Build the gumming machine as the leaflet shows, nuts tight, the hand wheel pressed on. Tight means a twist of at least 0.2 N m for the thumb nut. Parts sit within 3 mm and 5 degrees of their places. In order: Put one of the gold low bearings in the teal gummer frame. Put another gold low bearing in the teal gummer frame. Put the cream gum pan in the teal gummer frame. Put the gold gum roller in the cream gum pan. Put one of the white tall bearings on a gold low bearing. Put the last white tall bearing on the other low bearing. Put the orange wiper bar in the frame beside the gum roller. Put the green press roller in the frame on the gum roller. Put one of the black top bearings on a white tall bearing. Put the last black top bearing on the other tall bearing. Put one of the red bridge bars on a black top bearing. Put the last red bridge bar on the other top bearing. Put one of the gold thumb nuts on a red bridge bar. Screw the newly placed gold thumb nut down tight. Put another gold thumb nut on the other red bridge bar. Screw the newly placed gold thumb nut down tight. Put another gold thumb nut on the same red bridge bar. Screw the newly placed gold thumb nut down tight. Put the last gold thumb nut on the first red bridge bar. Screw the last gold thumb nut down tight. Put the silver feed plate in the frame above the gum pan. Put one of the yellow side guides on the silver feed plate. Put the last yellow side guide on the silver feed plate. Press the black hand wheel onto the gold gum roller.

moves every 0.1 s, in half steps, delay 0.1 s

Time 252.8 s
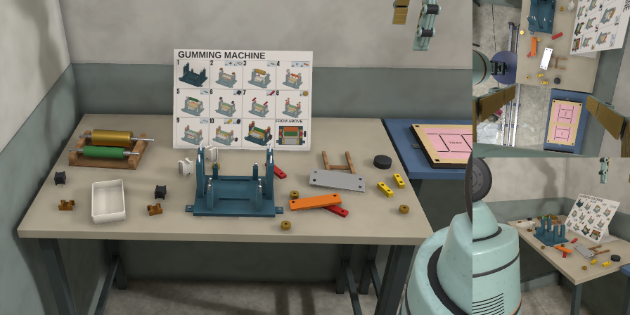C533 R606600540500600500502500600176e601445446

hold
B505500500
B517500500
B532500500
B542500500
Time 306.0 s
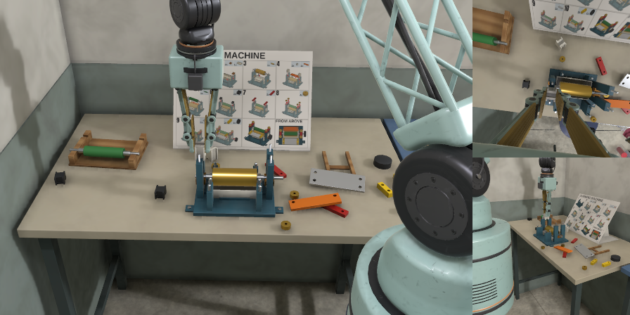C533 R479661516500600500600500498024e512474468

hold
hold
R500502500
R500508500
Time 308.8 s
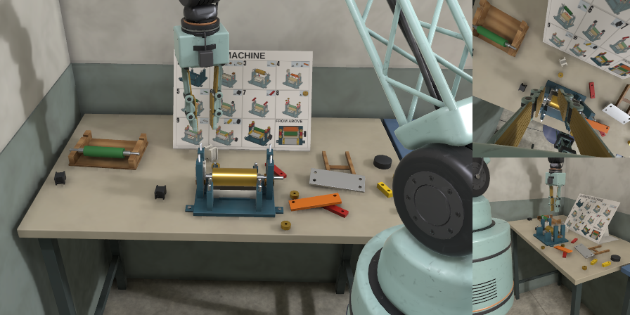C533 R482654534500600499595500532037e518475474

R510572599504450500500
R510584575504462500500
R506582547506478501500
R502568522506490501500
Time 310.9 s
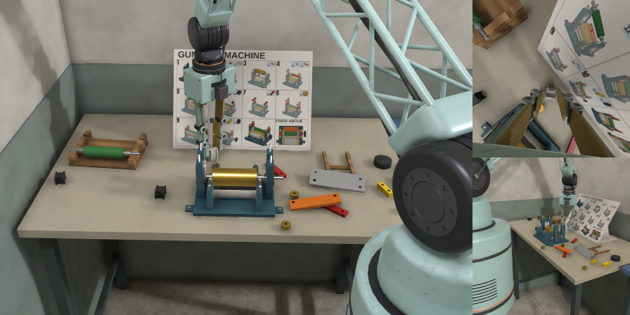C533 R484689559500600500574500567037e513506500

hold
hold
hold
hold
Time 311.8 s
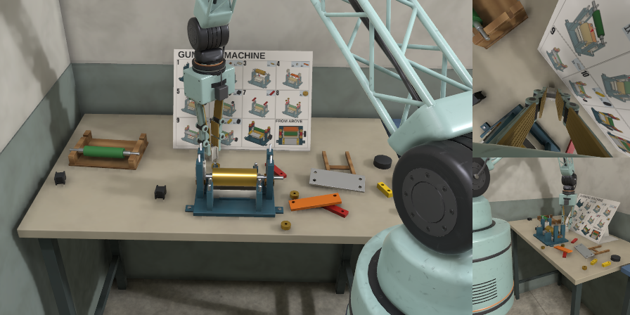C533 R484689558500600501574500567024e514505500

R546422450498526498500
R566406431496534498500
R577400418496538500500
R580402412496542500500
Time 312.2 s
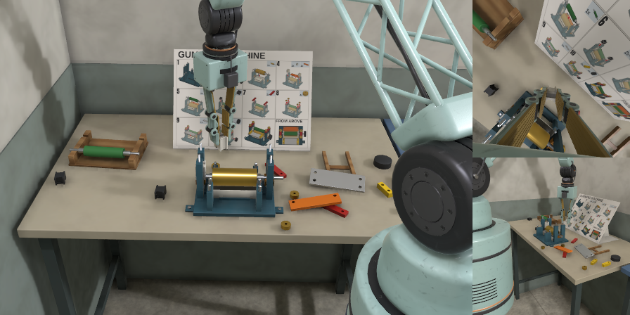C533 R493672548499600502585500553024e522488490

R584408411494544498500
R586414411492546495500
R580436414492542495500
R571460422492538495500
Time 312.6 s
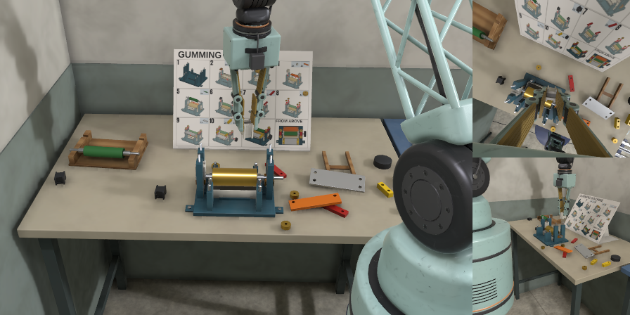C533 R512651529498600503598501522024e537465471

R553492444494528496500
R533516465494518498500
R515540483494510498500
R506550495
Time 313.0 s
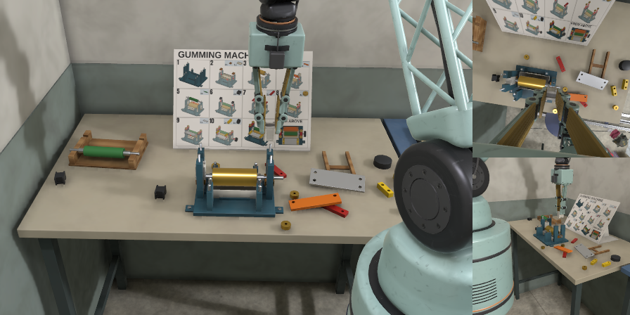C533 R523648516499600502600501499024e543459464

R500546500
R500532500
R500516498
R500508500
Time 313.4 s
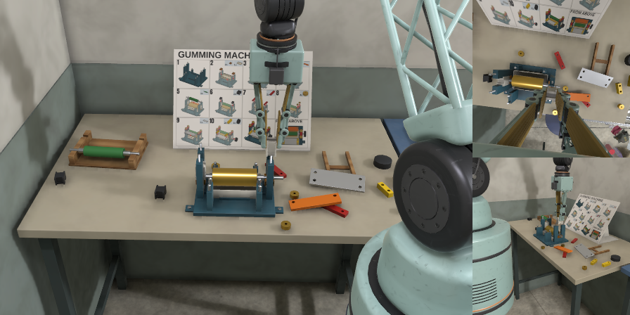C533 R524657515500600499600500498024e541465472

hold
R500502500
hold
hold
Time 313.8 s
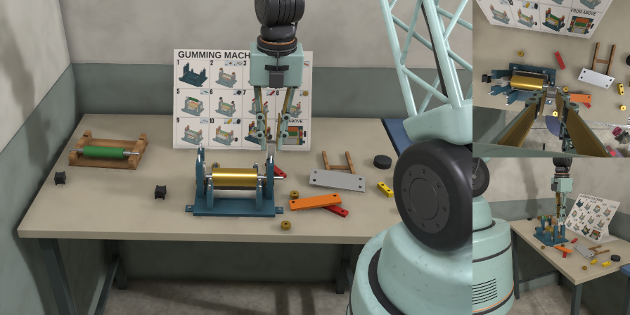C533 R524659515500600500600500498024e540465472

hold
R500502498
R500506498502500500500
R500506498
R500504500
R500502502
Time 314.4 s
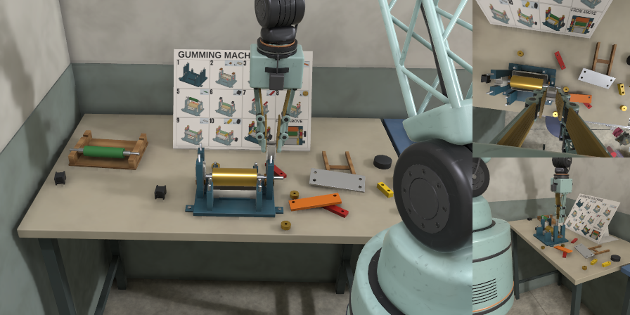C533 R524660515500600501600500498024e540466473

R500502504
R500504504
hold
R500504500
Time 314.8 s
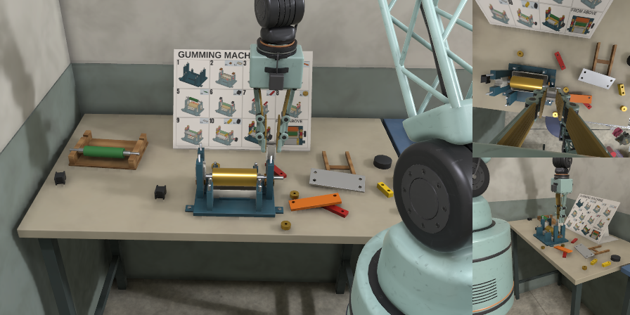C533 R524660516500600501600500498024e540466473

R500504500
hold
R500500500
hold
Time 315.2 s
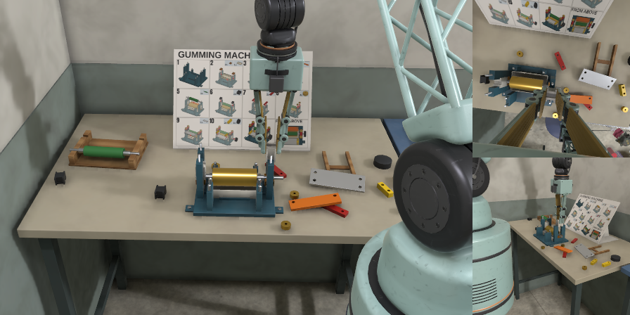C533 R524661515500600501600500498024e540467474

hold
R500502498
R500508500
R500520500
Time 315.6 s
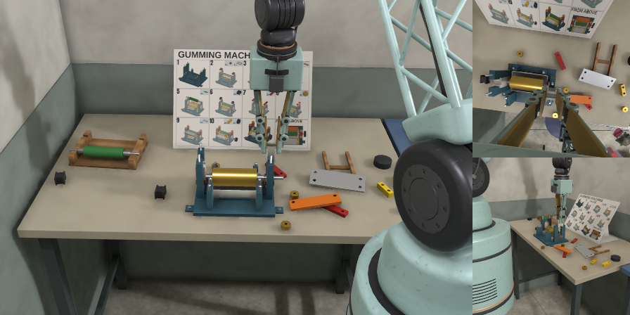C533 R524661515500600501600500498024e540467474

R500530500
R500542500
R500548500
R500544500
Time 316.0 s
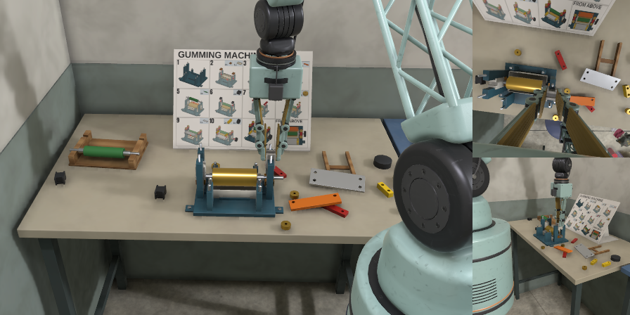C533 R524668515500600501600500498024e538471479

R500536500
R500522500
R500510500500500500510
R500504500500500500507
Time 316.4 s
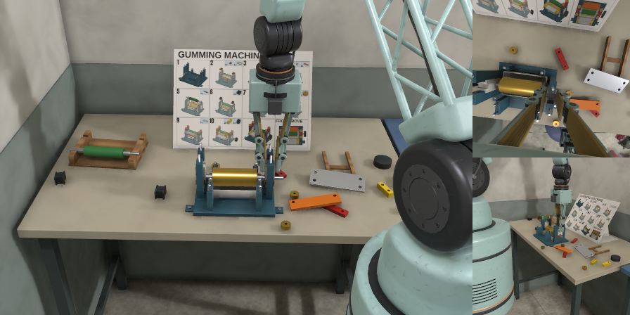C533 R524675515500600501600500498024e536477485

hold
hold
R500498500
R500492500
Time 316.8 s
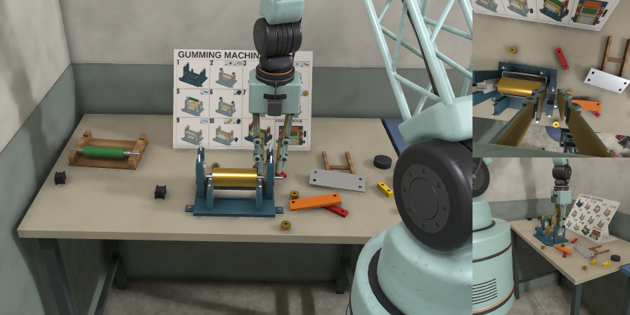C533 R524676515500600500600500498031e535478485

R500484500
R500460498
R502438498500504500500
R508418497502514500500
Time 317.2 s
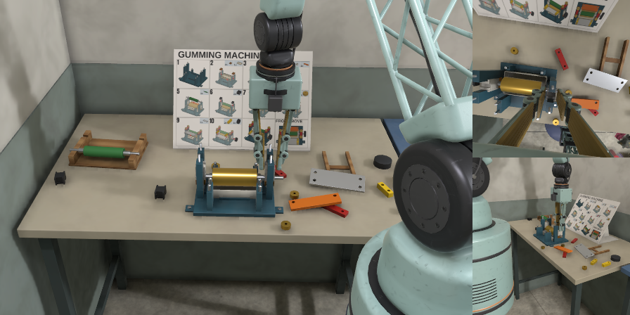C533 R524672515500600501600500498031e537474482

R519412494502526500504
R531424487502544498500
R542446481502558498508
R544472482502562498500
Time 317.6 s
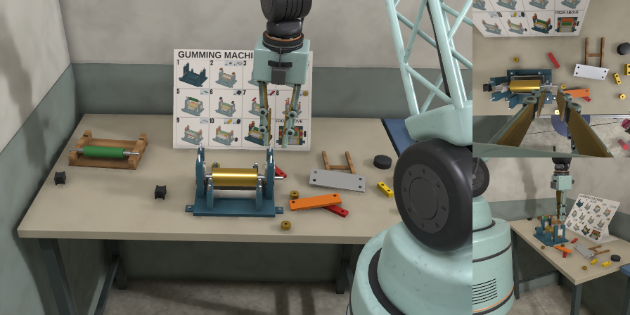C533 R528653514500600503597501478034e544461467

R544490484504562496500
R540504483502558494504
R538514483502554494500
R537520485502552494504
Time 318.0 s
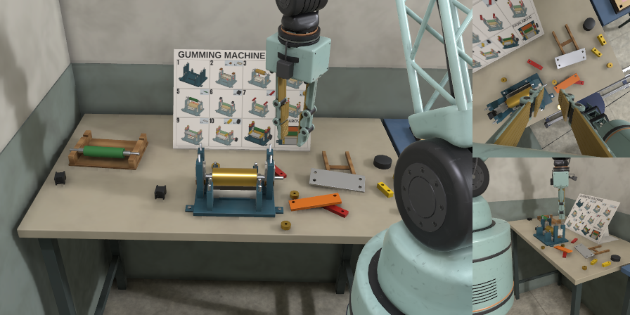C533 R537650510503600506577501436043e549456462

R533526487502548496500
R529536486500542496500
R525542488500538496500
R523544490502536494500
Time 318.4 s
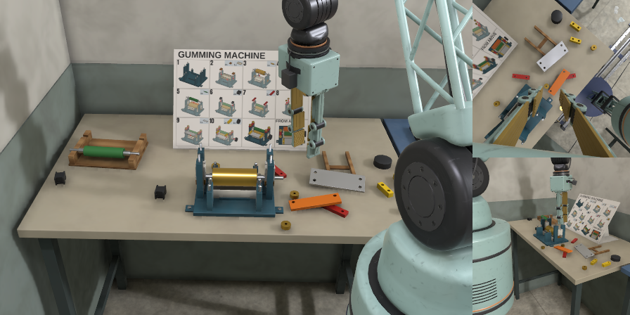C533 R545656506507600505549501413047e549460467

R523544490502532494500
R519546492500526496503
R514546495500524498503
R514546495500522498503
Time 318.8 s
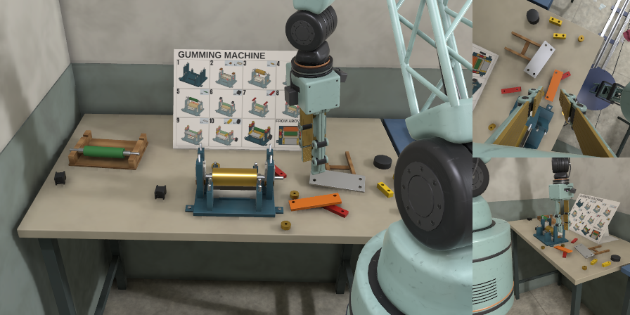C533 R550666504511599504526501404047e548467477

R514546495500520498503
R510544497500514498500
R504540498500508498500
R500524500500504498500
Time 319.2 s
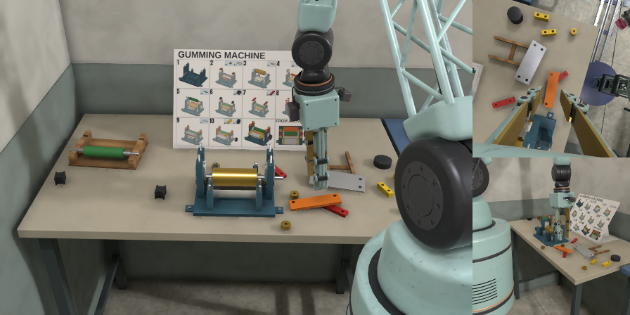C533 R553677503513599501512500401051e546476487

R500506502
hold
hold
R500500500
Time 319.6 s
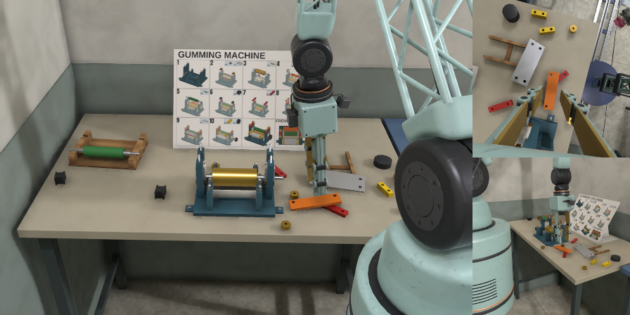C533 R553680503513599501510500401051e545479490

hold
hold
Re505500492
R500498500e505500486
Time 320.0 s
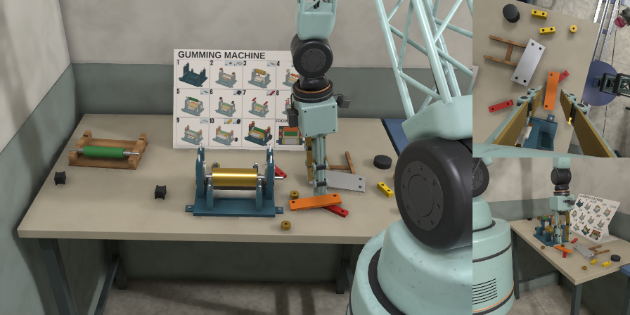C533 R553680503513599501510500401051e545479490

Re506500482
Re508502479
Re508504477
Re508504473
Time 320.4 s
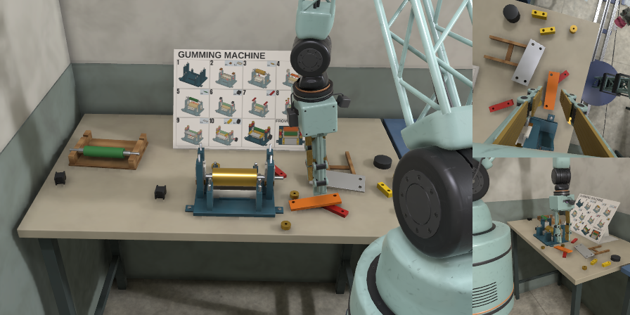C533 R553680503513599501510500401051e546479486

Re509506469
Re511508467
Re511508465
Re511508465
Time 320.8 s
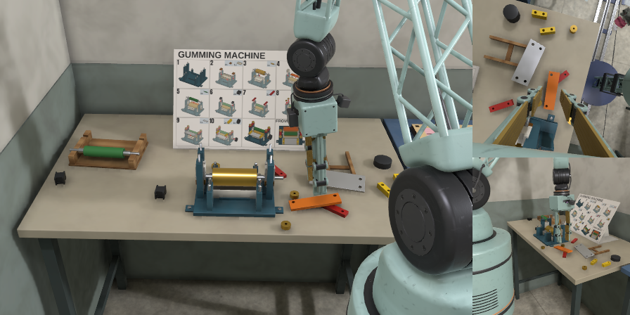C533 R553680503513599501510500401051e548480479

Re511510465
Re511510465
Re511512465
Re509512467
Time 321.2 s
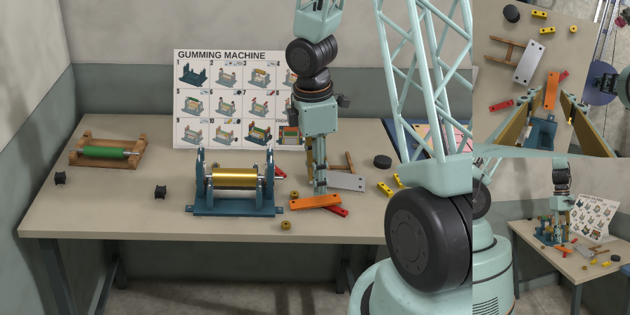C533 R553680503513599501510500401051e550482471

Re509512471
Re508512475
R500502500e508512477
Re506510480
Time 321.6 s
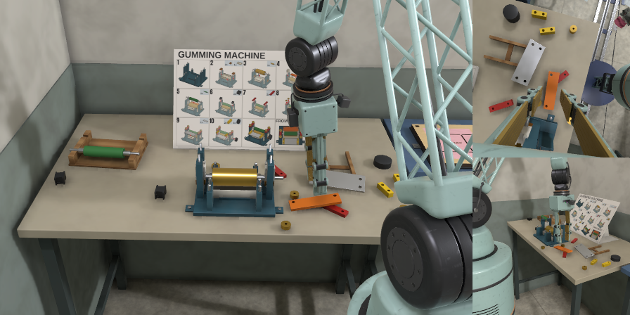C533 R553680503513599501510500401051e552485464

Re505508484
hold
hold
hold
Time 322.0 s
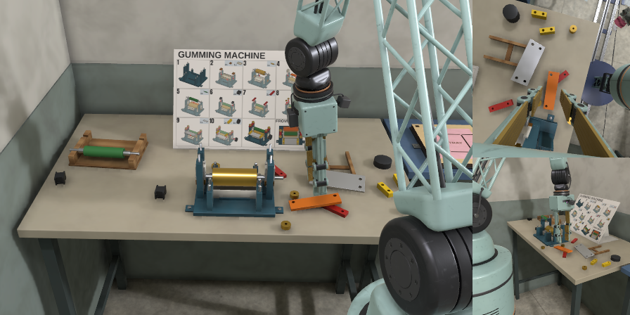C533 R553680503513599501510500401051e553486460

hold
R500510500500502500500
R500516498500504500500
R500520500
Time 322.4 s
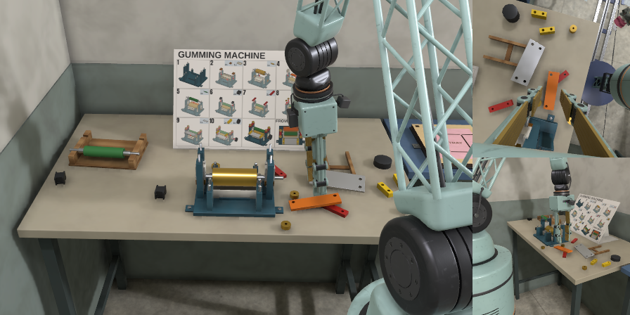C533 R553681503513599501510500400051e553487461

R500516500
R500510500
hold
hold
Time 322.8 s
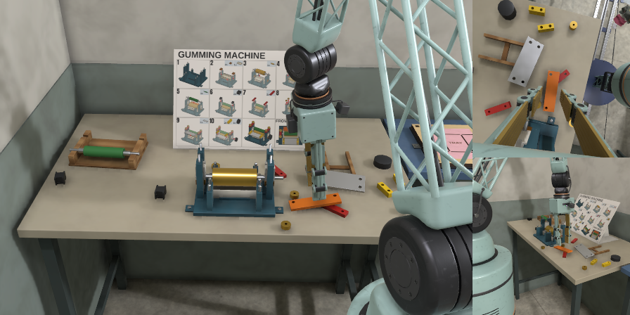C533 R553684503513599501508500400051e552489464

hold
R500504500502500500500
R500510500504500500500
R502520498506500502500
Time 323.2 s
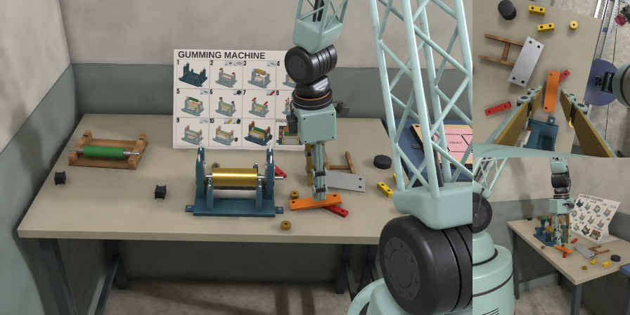C533 R553685503513599502508501400051e552489464

R502528498508498503500
R502526498508498503500
R498518498506500501500
R500516498506500501500
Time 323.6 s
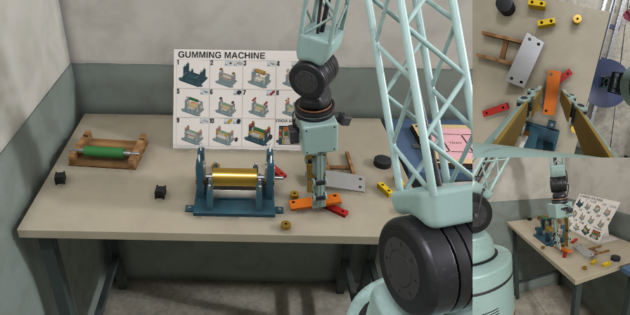C533 R553690503512599507509506401051e551492468

R500516500506498502500
R500512500
R500508500
hold
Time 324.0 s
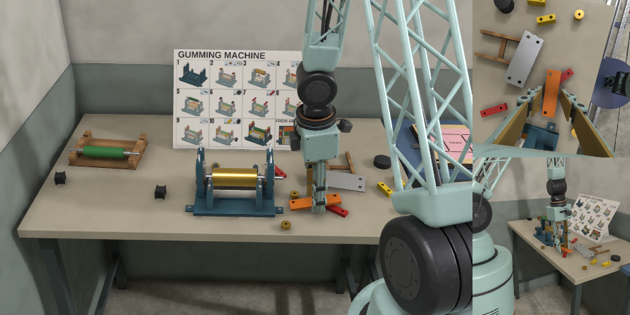C533 R553693503511599510510509401051e551494471

R500502500500500500475
hold
hold
hold
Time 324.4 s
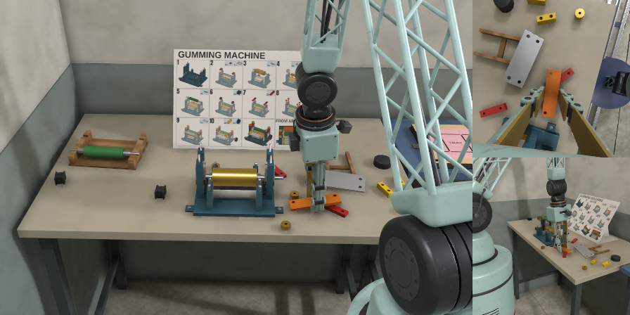C533 R553693503511599510510509401036e550494472

hold
hold
hold
R500494500
R500486500502500500500
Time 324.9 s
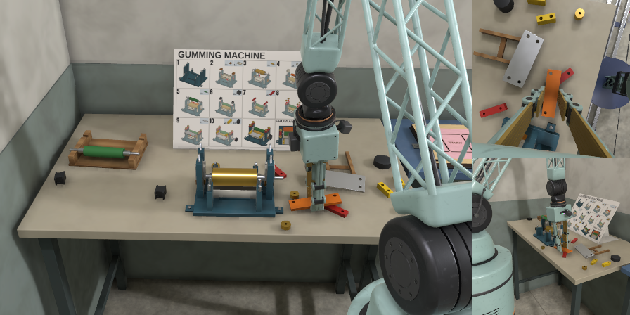C533 R553693503511599510510509401035e550494472

R506478499502494500500
R512468497500486502500
R521470494498480502500
R531482495498470502500
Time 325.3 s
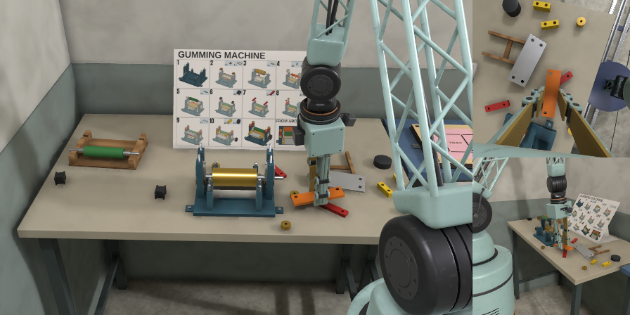C533 R555687502509599511517510402035e553490466

R537496495496462502500
R535500493496466502500
R524498496498474500500
R518498498498480498500
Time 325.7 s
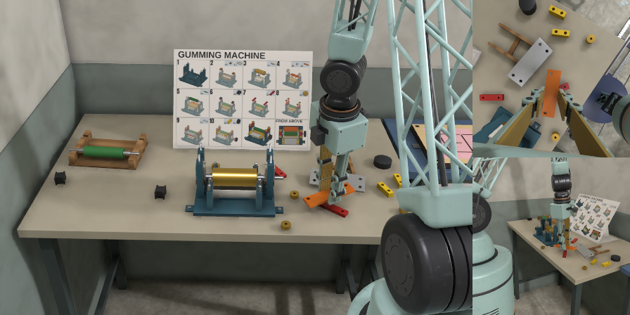C533 R562686501504599511541508409035e562488464

R516500497498484498500
R516500497498482500500
R516500497498482500500
R518498498498482500500
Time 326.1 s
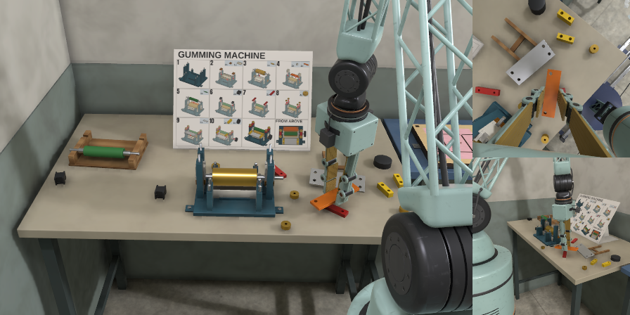C533 R566686500503599511554508416035e566487464

R516498497496482500500
R516500495496482500500
R518498498496482500500
R518498498496482502500e523502494
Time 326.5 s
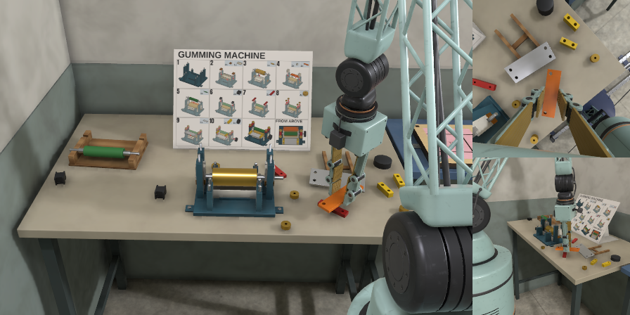C533 R570686499502599510565506424035e569487465

R518498496496480502500
R520496500496476502500
R524496496496472502500
R524498496496470502500
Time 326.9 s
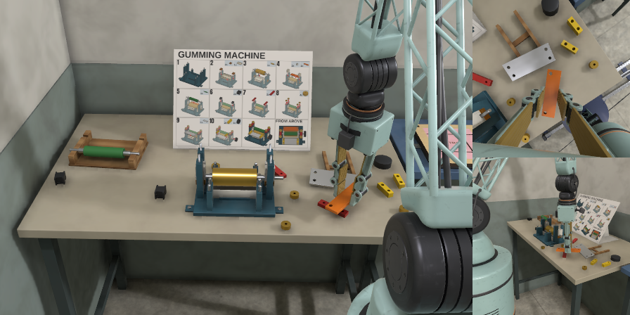C533 R573686499501600508573505432035e573487464

R531500495496464502500
R541500493496458500500
R547500492496452498500
R549500490494448498500
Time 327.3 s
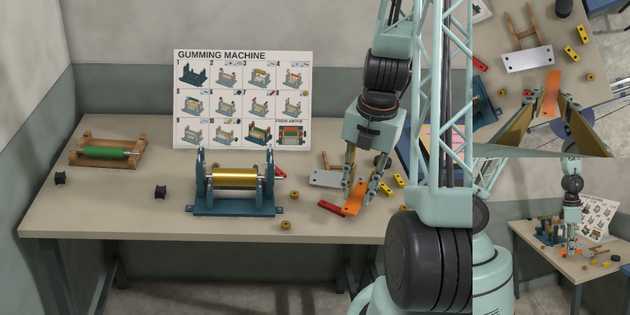C533 R580686498498600505589504454035e579487464

R557502489494440496500
R559506489494442496500
R547510490494452496500
R533524493497464494500
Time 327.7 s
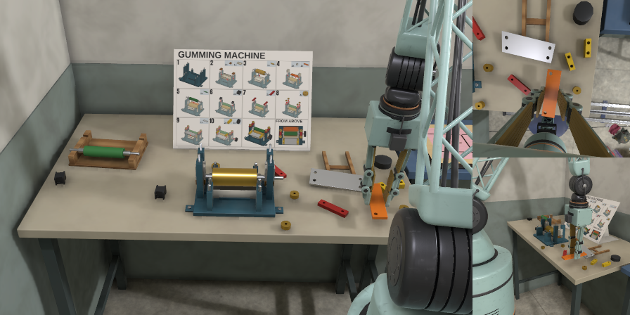C533 R592686496498600501600503495035e588488464

R518540498499480494500
R506542499
R500528500500498498500
R500514500
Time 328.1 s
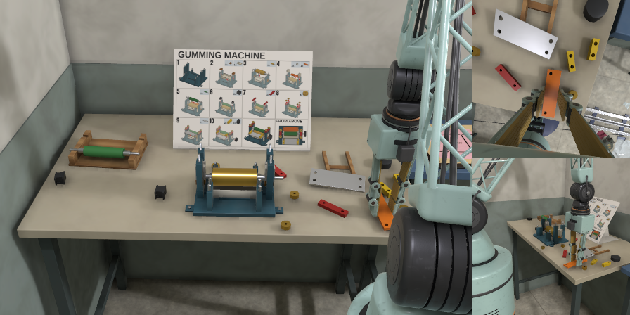C533 R596694495500600499600500508035e592493472

hold
R500502500
hold
hold
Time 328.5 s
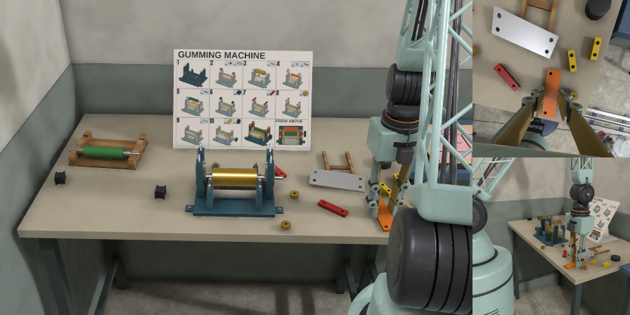C533 R596695495500600499600500508035e592495474

R500502500502500500510
R500502500502500500508
hold
hold
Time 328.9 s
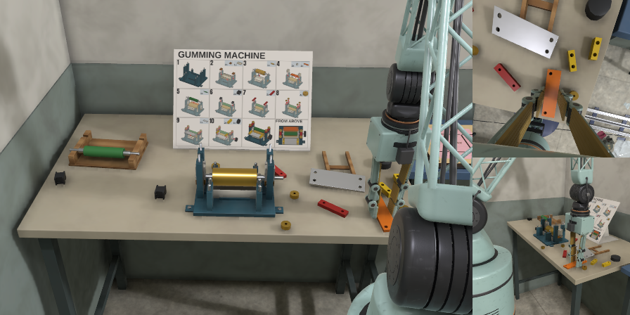C533 R596695495500600499600500508039e592495474

hold
hold
R500496500500498500500
R500490500500494500500
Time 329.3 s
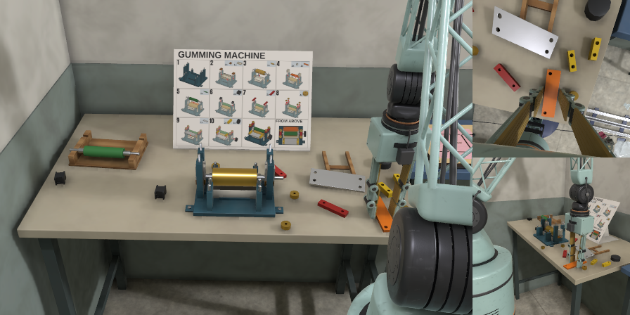C533 R596695495500600500600500509043e592495474

R498474500500482500514
R496454500500466500500
R494452499500450500533
R494468499500436500500
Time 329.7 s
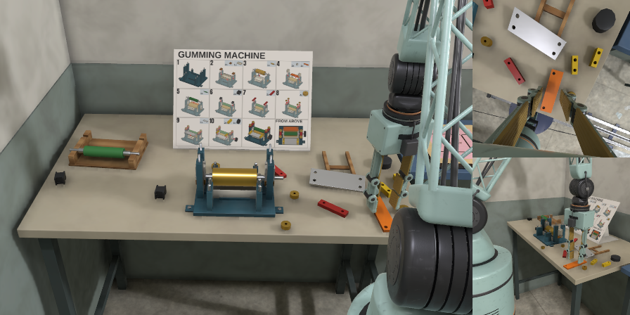C533 R595688495500600500596500528056e591490467

R494486501498430500532
R492494499498428500500
R492500499500426500528
R492502499500426500500
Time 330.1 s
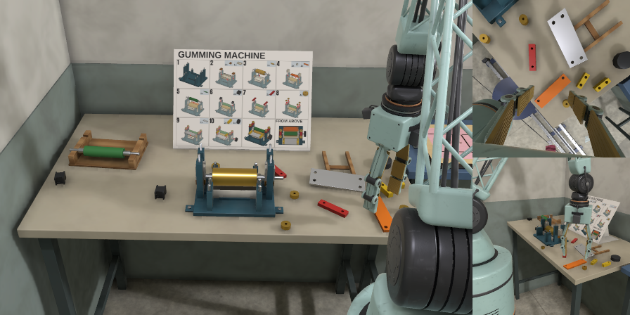C533 R593685495500600500567500574098e589487462

R492500499500428500528
R492500499500430500500
R494500498500436500521
R496500500498444502500
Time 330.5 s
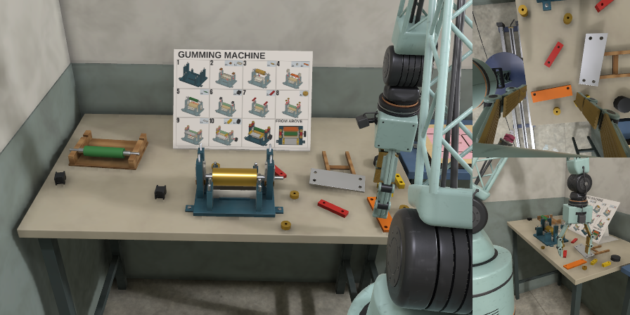C533 R592685494501600500518500598135e587487462

R496502500498460502505
R498508500500478500500
R498514500
R500518500500498500500
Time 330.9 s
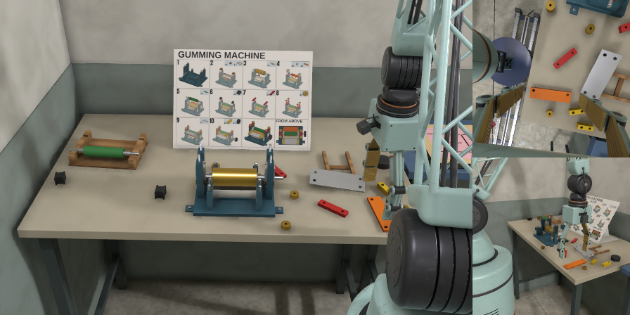C533 R591686494500600500491500600146e587487463

R500516502
hold
hold
R500500498
